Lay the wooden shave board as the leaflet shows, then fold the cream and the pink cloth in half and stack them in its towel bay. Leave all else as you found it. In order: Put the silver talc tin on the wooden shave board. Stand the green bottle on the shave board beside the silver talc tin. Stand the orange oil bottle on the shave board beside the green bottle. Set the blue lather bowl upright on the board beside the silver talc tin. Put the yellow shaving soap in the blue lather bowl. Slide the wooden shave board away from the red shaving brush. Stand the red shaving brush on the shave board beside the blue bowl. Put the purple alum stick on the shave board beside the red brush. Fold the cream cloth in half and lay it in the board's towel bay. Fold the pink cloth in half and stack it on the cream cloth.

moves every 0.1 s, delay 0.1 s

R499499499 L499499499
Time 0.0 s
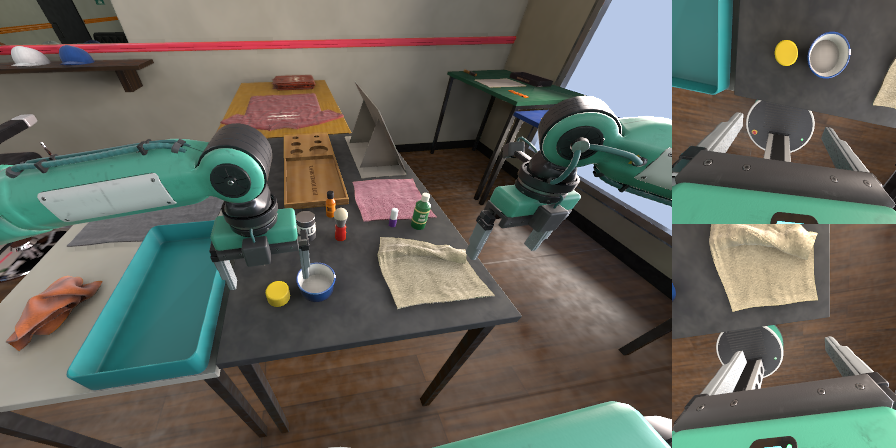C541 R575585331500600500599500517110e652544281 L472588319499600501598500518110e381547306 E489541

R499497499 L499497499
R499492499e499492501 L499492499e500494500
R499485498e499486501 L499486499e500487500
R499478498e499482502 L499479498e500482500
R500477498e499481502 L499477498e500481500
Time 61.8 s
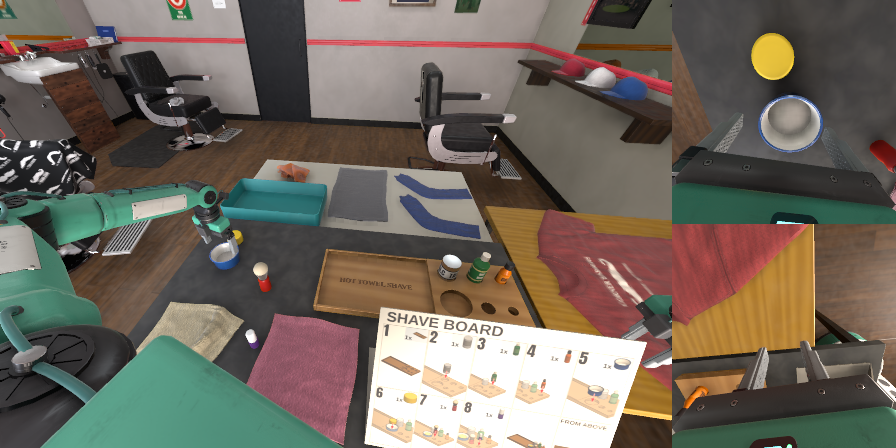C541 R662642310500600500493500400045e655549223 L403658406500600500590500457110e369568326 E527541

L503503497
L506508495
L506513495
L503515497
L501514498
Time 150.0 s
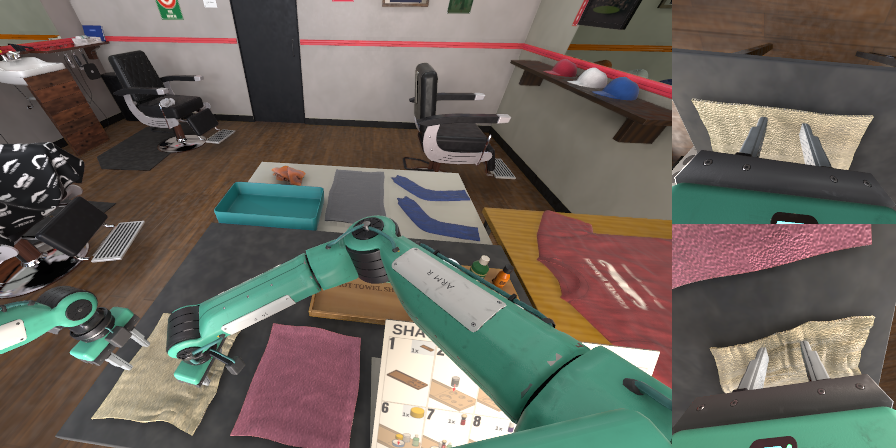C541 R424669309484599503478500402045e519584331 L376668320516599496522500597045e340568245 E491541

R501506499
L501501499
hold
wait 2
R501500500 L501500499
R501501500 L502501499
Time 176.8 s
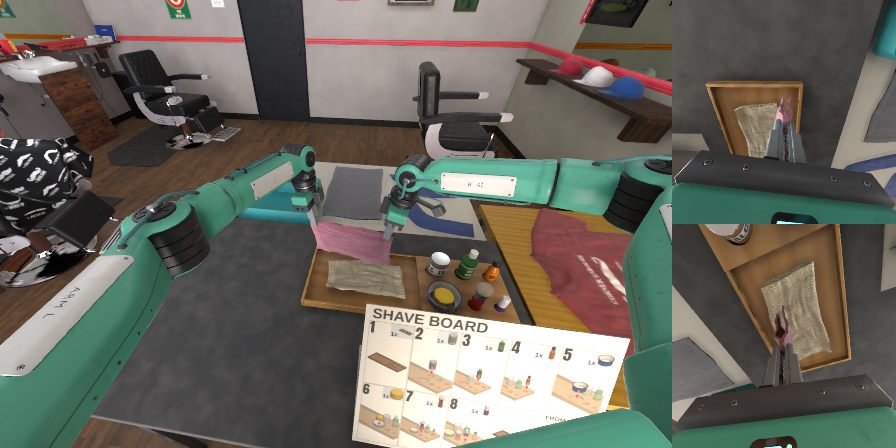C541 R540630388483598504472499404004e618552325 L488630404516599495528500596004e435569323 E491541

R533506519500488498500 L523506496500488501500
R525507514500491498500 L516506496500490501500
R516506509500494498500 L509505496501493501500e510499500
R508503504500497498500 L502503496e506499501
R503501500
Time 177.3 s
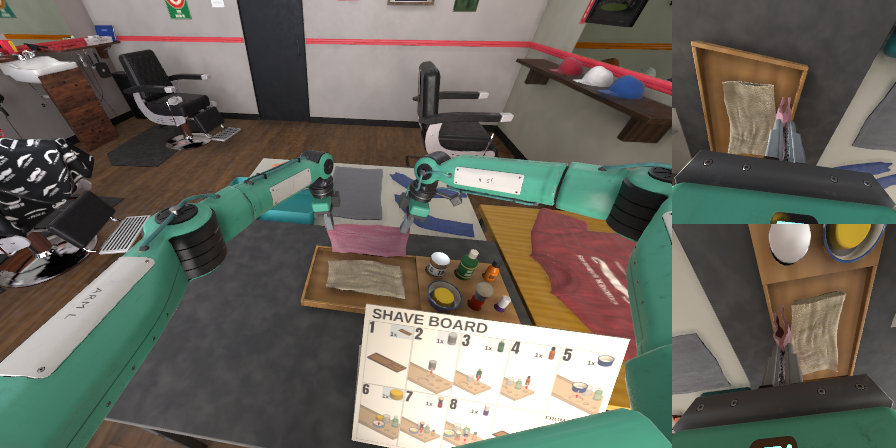C541 R551633396483599502487500401004e619554324 L497633403516599498513500599004e440569323 E491541

hold
hold
hold
L497500498
hold
hold
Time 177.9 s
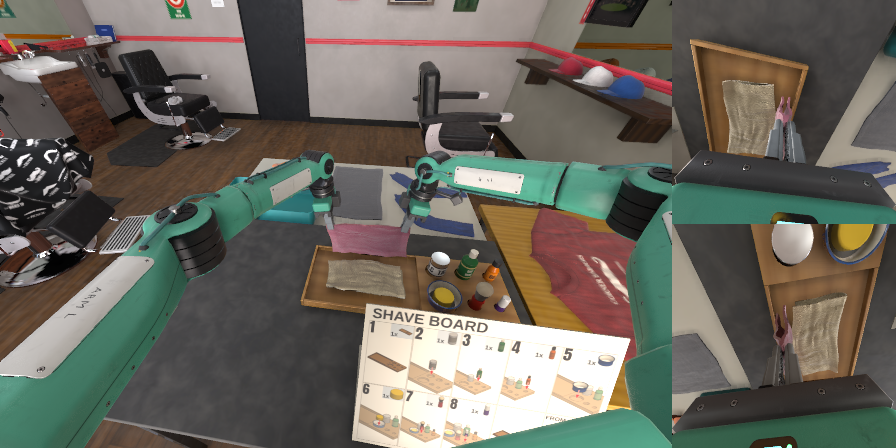C541 R551633396483599502487500401004e619554324 L497633403516599498513500599004e441570323 E491541

hold
hold
hold
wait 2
R502506493 L496503495500501501500
R502511488500502498500 L496507492500502501500
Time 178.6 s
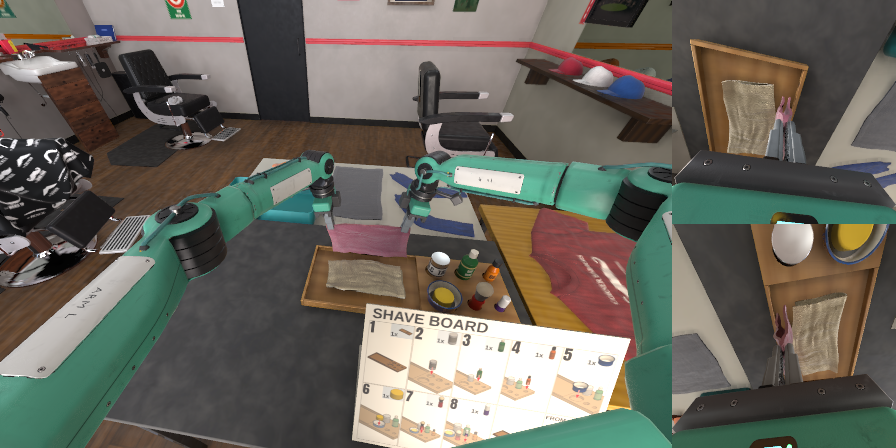C541 R551634395483599502487500401004e620554323 L497633402516599498513500599004e440570323 E491541

R503515484500503498500 L496511489500503501500
R502518482501503498500 L495513487502503501500
R501521480503502497500 L494516483504501500500
R499521478505501497500 L492518479506500500500
R498520477507501498500e508504495 L491520477506500500500
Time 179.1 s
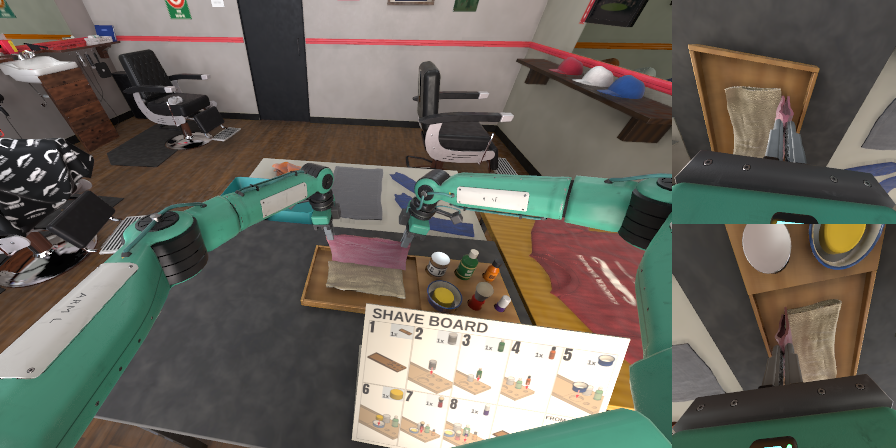C541 R551643386485599508484505402004e624557320 L496641395517599503516494598004e427574322 E491541

R499521477507501497500e506503495 L492520477506500500500
R500521478506500497500e505504496 L493519478507500500500
R500521478506500498500 L493520478507501500500
R499521478507501498500 L493520478507500500500
R499521478507501497500 L492519478507500500500
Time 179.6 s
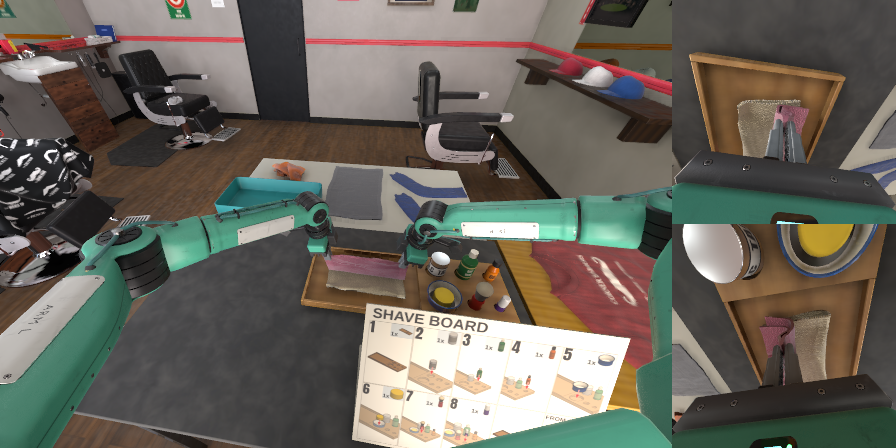C541 R549654375487597521484518403004e628560317 L494652385519597515516482597004e413579319 E491541

R499520478507501497500 L492519477507500499500e480505493
R499519479507501497500 L492518478507500500500e483506493
R500516480506501498500 L493514480506500500500e485507493
R500512482505501498500 L494512482506500500500
R501510485505501497500 L494509484505500500500
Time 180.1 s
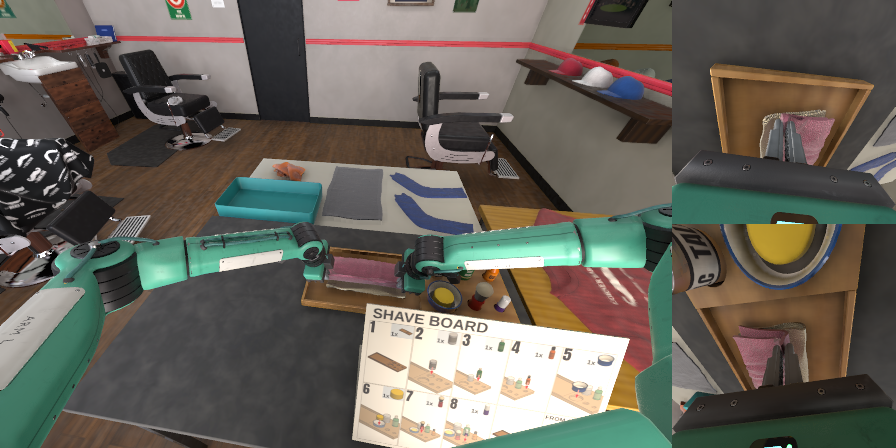C541 R547662365489594532484530406004e629565315 L493661375521594527516470594004e403583315 E491541

R501508487505501497500 L494507486504500500500
R501505491 L495504491503500501500
R502502496501501499530 L496501495501500501530
hold
hold
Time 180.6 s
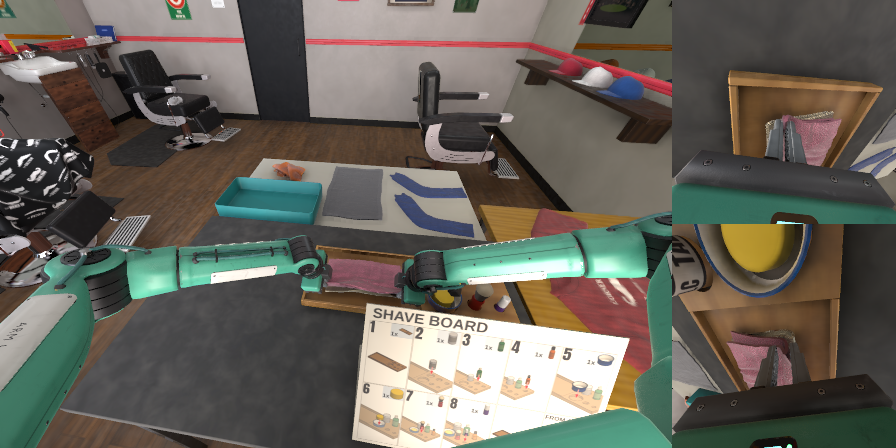C541 R548665362490593536484534407034e630567314 L491663372521593530515466593004e400584314 E491541

hold
L499500498
hold
R499499498499500500500
R499499497497500500500 L499499497498501501500
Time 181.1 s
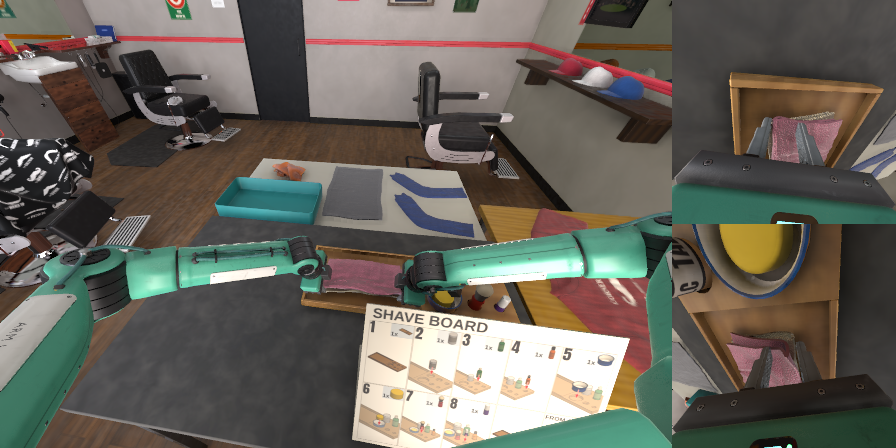C541 R548665362491593535484534407034e630567315 L491663371521593530515466593034e400584314 E491541

R499499495495500501500 L499498494495501501500
R498499492491500501500 L499498492491500501500
R498498489487500502500 L498498490487499502500
R497497487484500503500 L498497488484500503500
R497494486483500503500 L498494487483500503500e512497505
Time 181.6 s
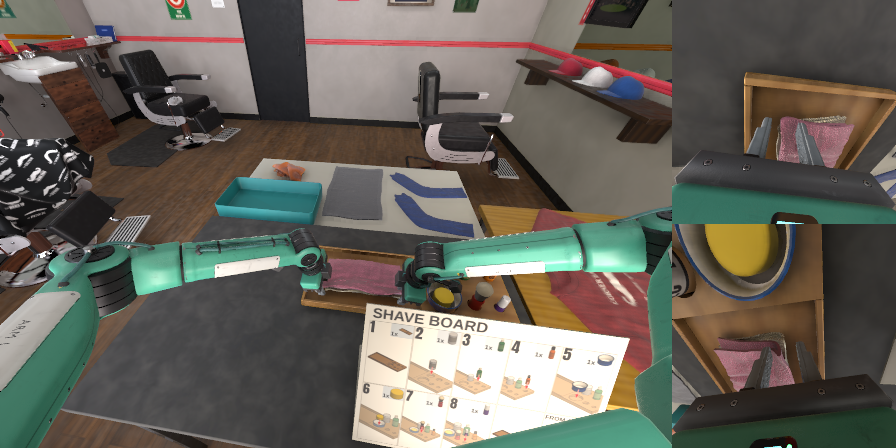C541 R547664357488598516483514402034e629565315 L491663367517598511517486598034e404583315 E491541

R497484489487500502500 L497484488487500502500e507491505
R498473491492499501500 L498473491492500501500e501486504
R499464492e505484496 L498464493e497483503
R499458493499500500540e507482494 L498458495499500500540e494480502
R503455495500501500540e509483490 L495454497500500500540e492477501
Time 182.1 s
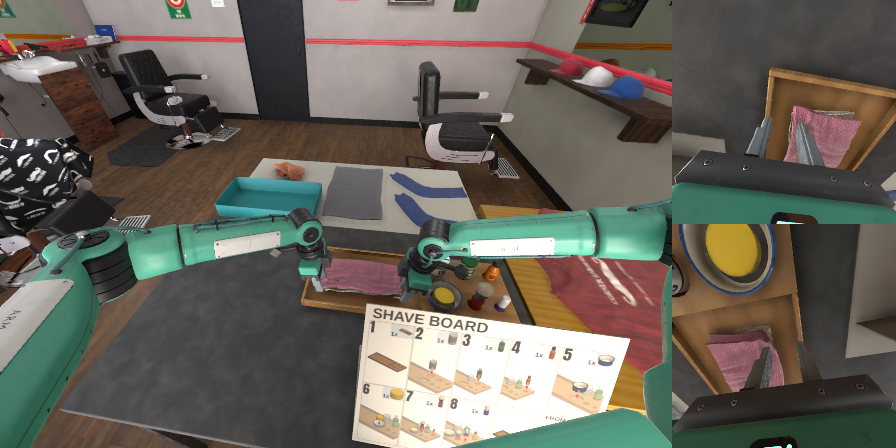C541 R546649353485599503483500401048e632557313 L490647363515599497517500599038e403575317 E491541

R507454496500500500532e511484487 L491454499500500500540e491478500
R510456496 L488456500500500500520e490478499
R511460496 L487460501
R509470497 L489469501
R505481498 L493480500
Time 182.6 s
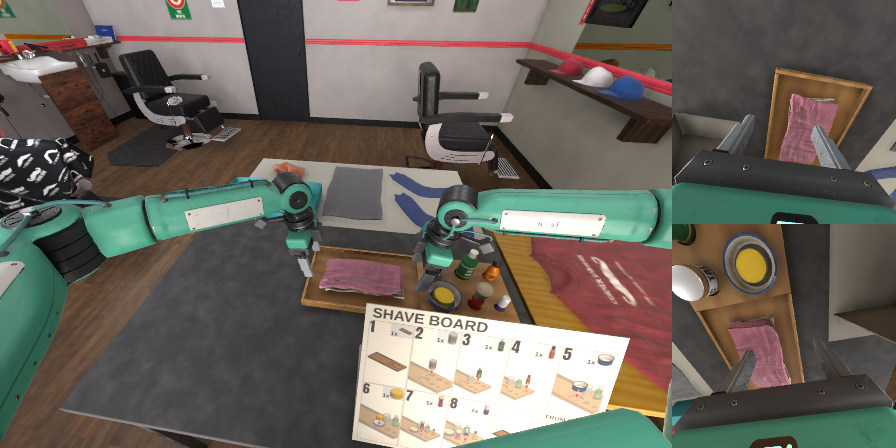C541 R552627352485599503483500401080e639550305 L484625364515599498517500599079e397563316 E491541

R502491499 L496491500
hold
R499499499
hold
hold
hold
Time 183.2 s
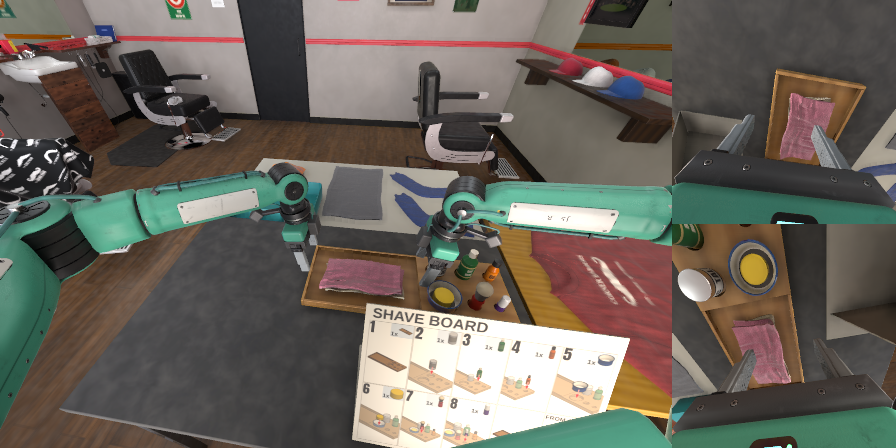C541 R552625352485599503483500401080e640550304 L484623364515599497517500599079e396562315 E491541

hold
R498498498 L498499498
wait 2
R499499499
L500499499
hold
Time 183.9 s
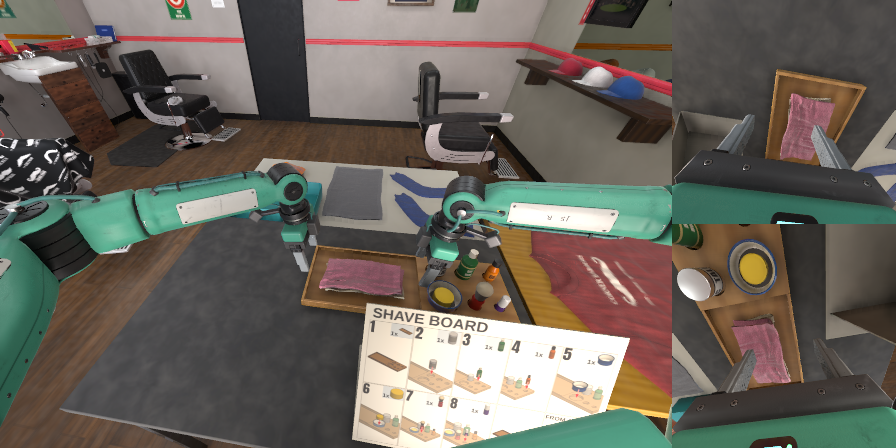C541 R552625352485599503483500401080e639550304 L483623363515599497517500599079e396562315 E491541

hold
hold
hold
hold
hold
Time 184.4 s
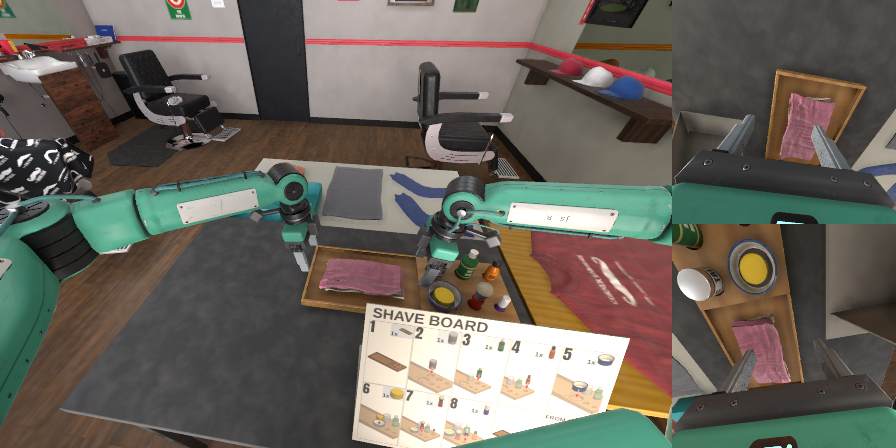C541 R552625352485599503483500401080e639550304 L483623363515599497517500599079e396562315 E491541

hold
hold
hold
hold
hold
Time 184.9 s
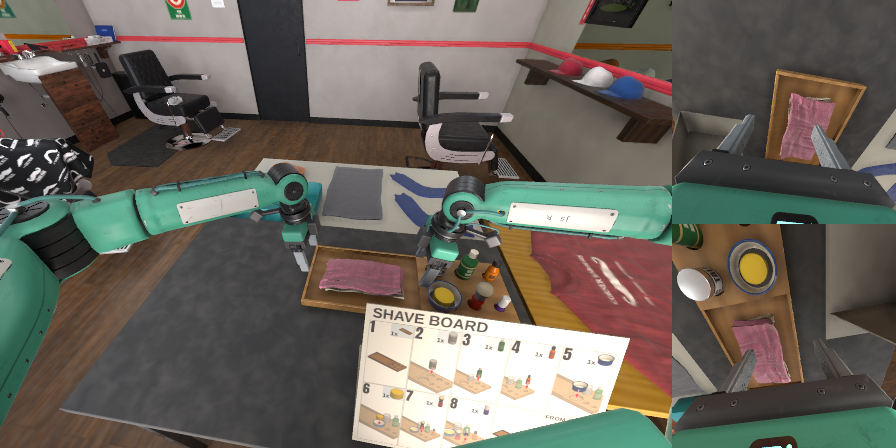C541 R552625352485599503483500401080e639550304 L483623363515599497517500599079e396562315 E491541

done
